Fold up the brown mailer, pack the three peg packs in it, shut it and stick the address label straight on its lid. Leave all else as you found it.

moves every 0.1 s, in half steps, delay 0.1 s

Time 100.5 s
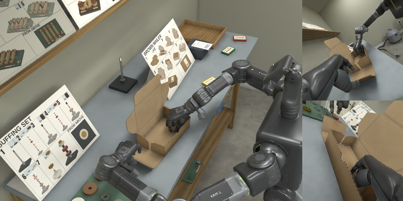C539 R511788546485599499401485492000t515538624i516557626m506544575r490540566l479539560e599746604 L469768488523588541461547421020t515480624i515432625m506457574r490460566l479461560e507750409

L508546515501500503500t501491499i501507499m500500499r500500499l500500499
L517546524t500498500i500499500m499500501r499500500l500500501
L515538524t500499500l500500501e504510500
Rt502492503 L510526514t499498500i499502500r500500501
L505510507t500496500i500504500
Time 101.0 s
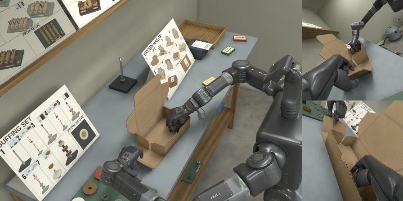C539 R511788546485599499401485492000t515538624i516557626m506544575r490540566l479539560e599746604 L471779492521588542460547421017t515476624i515431625m506457575r490460566l478461560e508754409

Rt502492502 Lt500496500
Lt500496500i500504500
L499500502t500496500i500504500
Li500504500
Lt500497500i500505500
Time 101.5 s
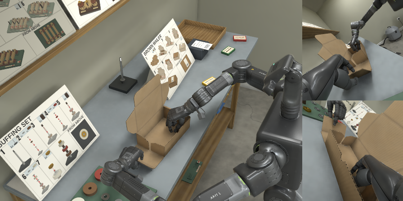C539 R511788546485599499401485491000t515538625i516557626m506544575r490540566l479539560e599746604 L471780492521588542460547421007t515470624i516438625m506457575r490460566l479461560e509754409

Lt500497500i500505500
Lt500496500i501505500
Lt500496500i501505500
Lt500496500i501505500
Lt499496500i500505500
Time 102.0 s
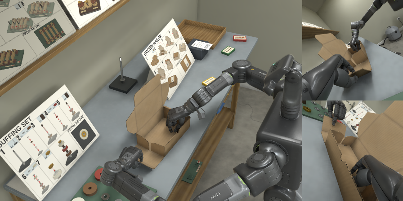C539 R511788546485599499401485491000t515538625i516557626m506544575r490540566l479539560e599746604 L471780492521588542460547421000t515465624i517445626m506457575r490460566l479461560e509754409

Lt500496500
Lt500498500i500504499
Lt501490496i502510496m500500498r500500498l500500498
Rt502491501 Lt502483493i503516493m501500497r500500497l501500497
Lt502480492i503519491m501500497r500500497
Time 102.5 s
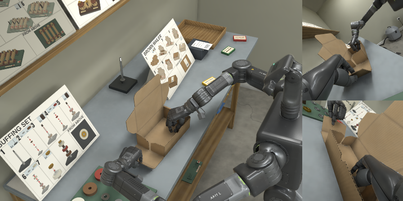C539 R511788546485599499401485491000t515538624i516557626m506544575r490540566l479539560e599746604 L471780492521588542460547421000t515463624i517449625m506457574r490460565l478461559e509754409

Li503519491m500500497r500500497l501499497
Lm500500497r500500497
Lm500500497r500500497l500500498
Rt502492503 Lm500500497r500500497l500500498
Rt502493503
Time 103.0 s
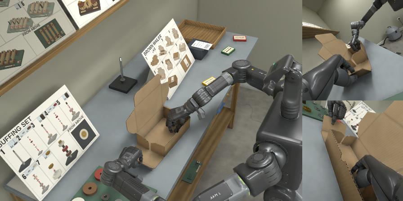C539 R511788546485599499401485492000t515537623i516557626m506544575r490540566l479539560e599746604 L471780492521588542460547421000t515462624i518450625m506457569r490460560l479460555e509754409

Lm500500497r500499497l500499498
hold
L503492504497500501500t502481493m500500497l500499498
L505480507494500503500m500499498r499499499
Rt502493502 L509466514488500505500
L512452520482500509500
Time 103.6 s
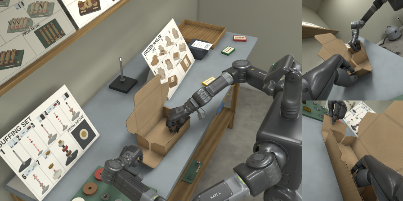C539 R511788546485599499401485491000t515538624i516557626m506544575r490540566l479539560e599746604 L472778493520589540460545420000t515462624i518450625m506456564r490459557l478459552e508753409

L517444527478502511500t503481492m500499499r500498499
L524442533477502513500
L529442540475500514500
L532448546473500513500
L534454552475500514500e481458544
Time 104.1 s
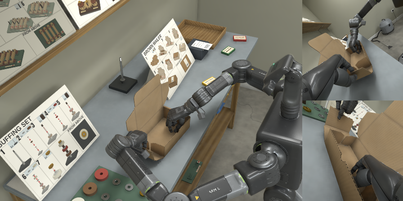C539 R511788546485599499401485491000t515538624i516557626m506544575r490540566l479539560e599746604 L477766500511597522456525414000t516461624i518449625m506455563r490457556l478459551e505745414

L538462556475500514500e483458550
L532474546481500510500t501490497i501511496e486468544
L518486525490500506500t500499500i500501500
L505494507t500501500i500499500
L500494500t500501500
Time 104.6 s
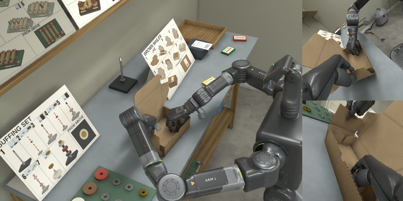C539 R511788546485599499401485491000t516538624i516557626m506544575r490540566l479539560e599746604 L484759511501600503454503411000t516461624i518448626m506455563r490457556l478459551e501737424

Lt500501499i500498499
Lt501501499i500494500
Lt500506499i498483500m500501504r500501502l500501502
Lt500514500i497479500m500502507r500500504l500501503
Lt500514500i498486499m500502508r500501503
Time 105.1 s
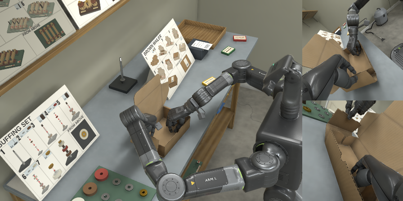C539 R511788546485599499401485491000t515538624i516557626m506544575r490540566l479539560e599746604 L484758510501600503454504411002t515467624i518443626m506455564r490457556l478459552e501737424

Lt500507500i499495499m500500504r500502506l501501505
Lm500500504
Lr500500503l501501504
Lm500500502r500500502l500500502
Lm500499501r500500502
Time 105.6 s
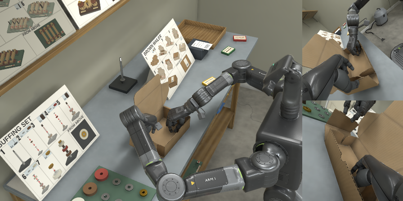C539 R511788546485599499401485492000t515538624i516557626m506544575r490540566l479539560e599746604 L484758510501600503454504411021t515479624i516429625m506457573r490459564l479461558e501737424

Rt501493503 Ll500500501
Lm500500501
Rt501493502 L493486492
L477456470
L463448454505488498500t500508500i500493500
L457474453517466498500t500507500i500492500
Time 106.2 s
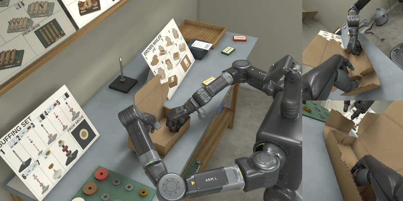C539 R511788546485599499401485491000t515539625i516557626m506544575r490540566l479539560e599746604 L482754508501600503454504411021t515479624i516429625m506457574r490459566l479461560e501735424

L458504460526450498500t500505500
Rt500492502 L460520461530442500500
L463524463530442500500e549522397
L467530465532442499500e554512402
L469532468532442499500
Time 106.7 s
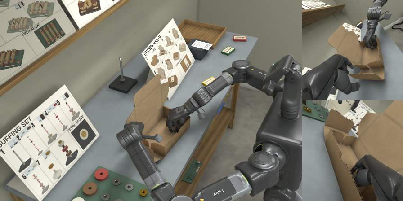C539 R511788546485599499401485491000t515539624i516557626m506544575r490540566l479539560e599746604 L471754497496597525495524403031t515485624i515421625m506457574r490459566l479461560e509739402

L473538470530440498500
L477536475528446499500
Rt502491502 L484532483525456500500
L489528487521462499500
L491528491518464500500
